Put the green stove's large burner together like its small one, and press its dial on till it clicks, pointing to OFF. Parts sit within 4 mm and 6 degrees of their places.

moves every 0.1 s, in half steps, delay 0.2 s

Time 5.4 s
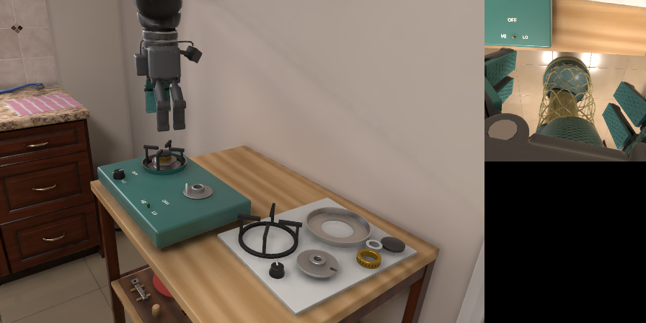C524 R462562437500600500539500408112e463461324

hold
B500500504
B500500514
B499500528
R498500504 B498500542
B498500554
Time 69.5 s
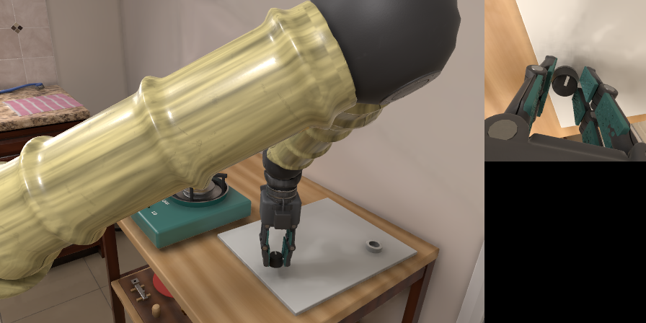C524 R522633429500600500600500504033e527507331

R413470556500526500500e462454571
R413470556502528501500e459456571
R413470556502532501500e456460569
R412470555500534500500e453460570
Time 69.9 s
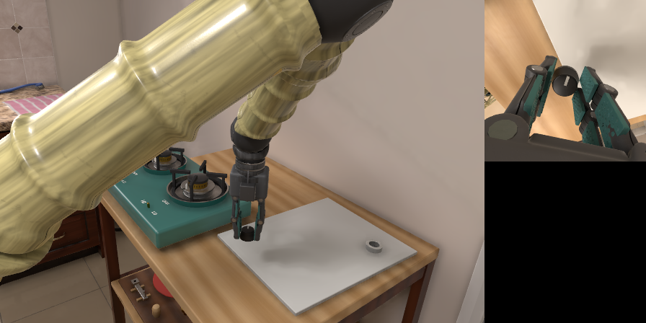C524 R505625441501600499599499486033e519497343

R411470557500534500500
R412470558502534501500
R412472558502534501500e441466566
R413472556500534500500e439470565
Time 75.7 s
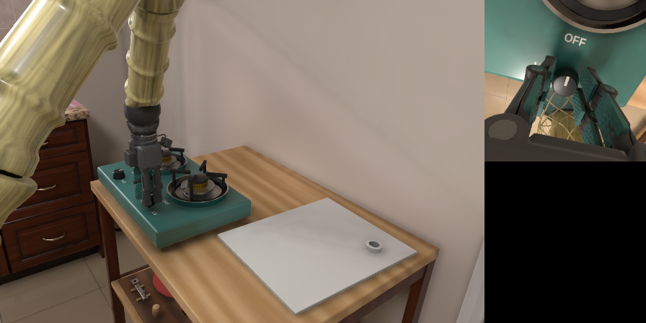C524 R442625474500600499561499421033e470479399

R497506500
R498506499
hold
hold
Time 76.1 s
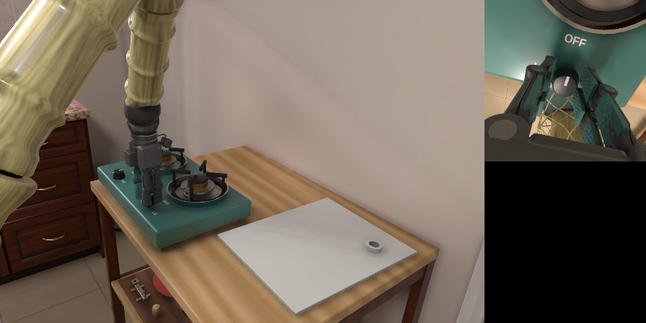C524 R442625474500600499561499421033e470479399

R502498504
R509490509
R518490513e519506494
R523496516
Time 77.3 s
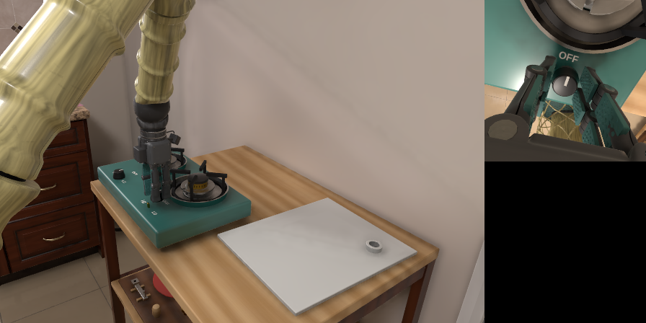C524 R447624478500600499561499421033e474481398

R477500484
R482500487
R490502493
R495504497
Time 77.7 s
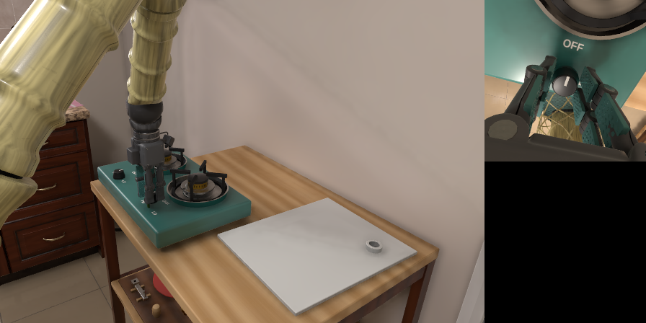C524 R443624475501600499561499421033e471479398

R498506499
R498506499
R497506500
R497506500
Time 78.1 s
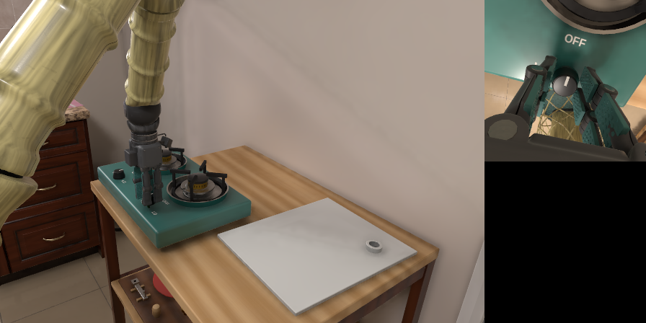C524 R442625474500600499561499421033e470479399

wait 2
R498504499
R497504498
R498502499
R502502501
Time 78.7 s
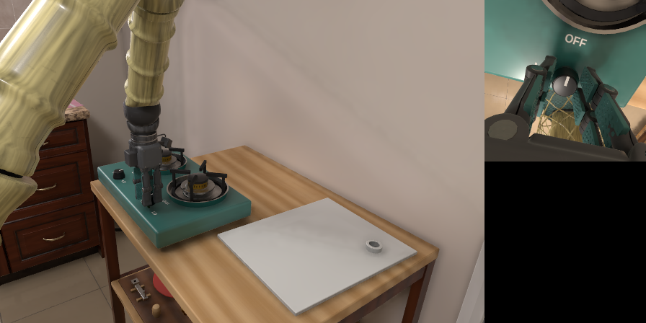C524 R442625474500600499561499421033e470479399

R500502503
R497502500
R500502497
R502502497e510504497
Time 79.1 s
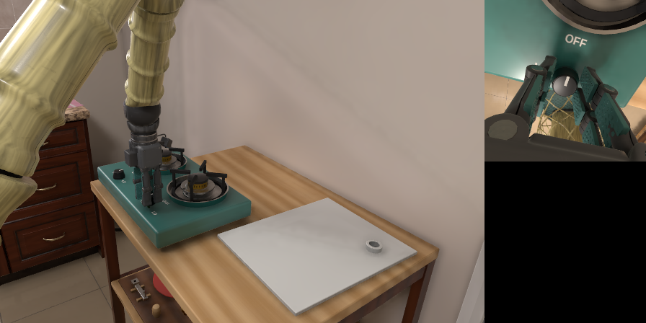C524 R442625475500600499561499421033e470479399

R501502498
R499502504
R498504503
R498506499
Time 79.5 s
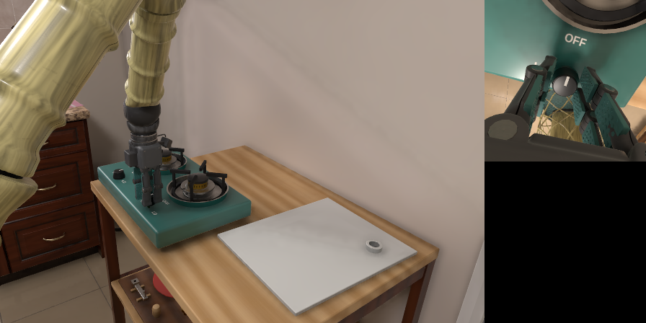C524 R442625474500600499561500421033e471479398

hold
hold
R499504494
hold
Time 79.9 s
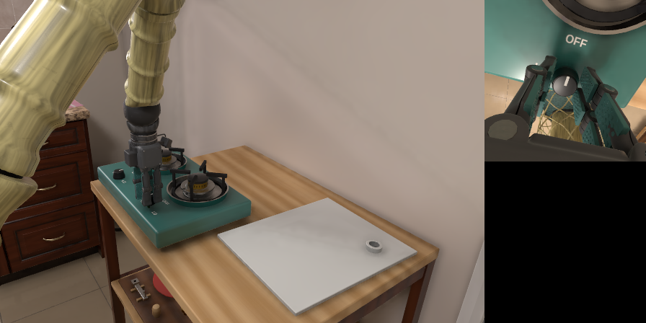C524 R441625475500600500561500421033e471479399

R501502498
R503502502
R499502502
R496502499
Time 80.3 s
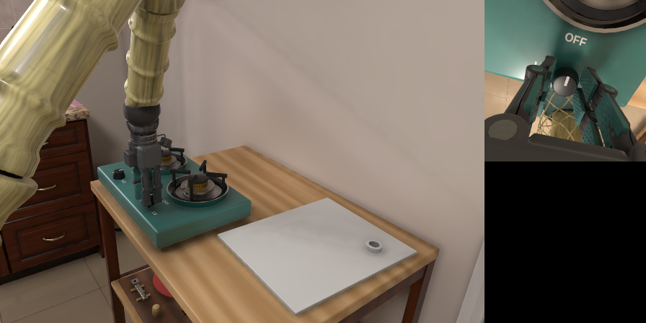C524 R441625474500600499561499421033e471479399

R500502497
R504502498
R502502501
R497502505
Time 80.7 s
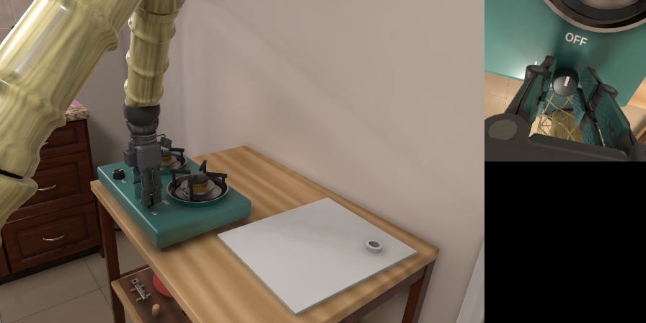C524 R441625474500600499561499421033e470479399

R498504503
R500506500
hold
hold
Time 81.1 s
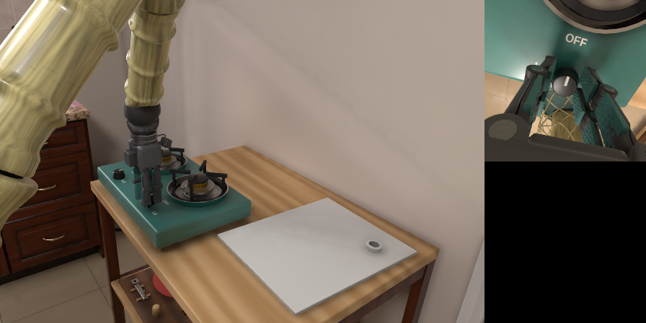C524 R441625474500600499561499421033e470479399

R505496503
R513488506
R518488513
R521496515
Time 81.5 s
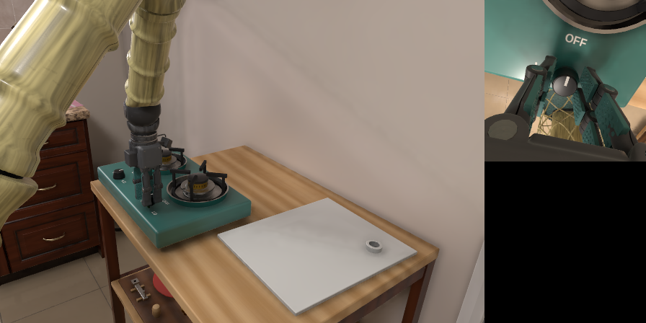C524 R442625475500600499561499421033e471479399

R518500516
R510500510
hold
R500498500
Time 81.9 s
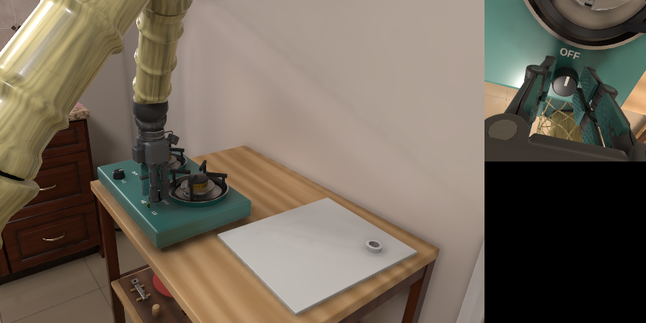C524 R446624477500600499561499421033e473480398

hold
hold
R487502494e501500498
R477502484
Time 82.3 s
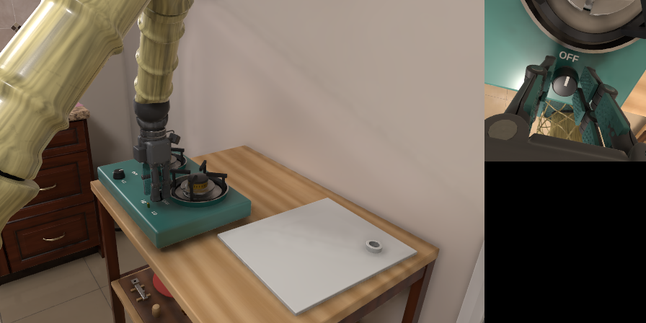C524 R447624478500600499561499421033e473480398

R477502484
R482500487
R490502493
R495504497
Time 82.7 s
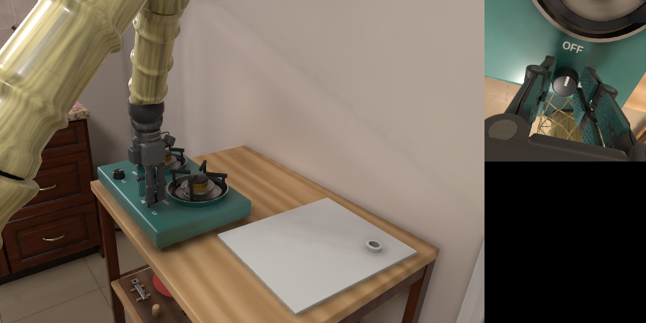C524 R443624476500600499561499421033e472479398

R498506499
R498506499
R500506500
R500506500
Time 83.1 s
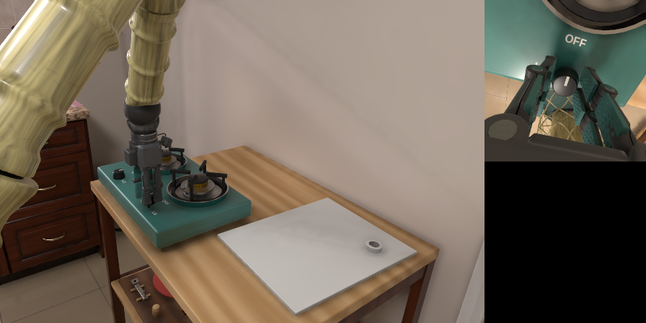C524 R442625475500600499561499421033e471479399

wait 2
R500504497
R498502496
R500502500
R503502502
